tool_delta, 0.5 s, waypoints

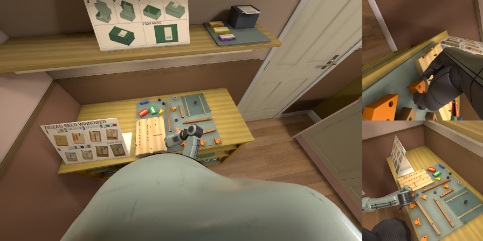R -69 820 353, -20 88 42, -90 0 -43, 15, tips 19 32 148, 20 80 150, 8 52 82, -13 48 73. Base. Head -20 57. Camera 855, 0 84 55, 100 0 0

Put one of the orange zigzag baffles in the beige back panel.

R487500475500500500485t501512497i502488497m500501495r500502496 B500500500
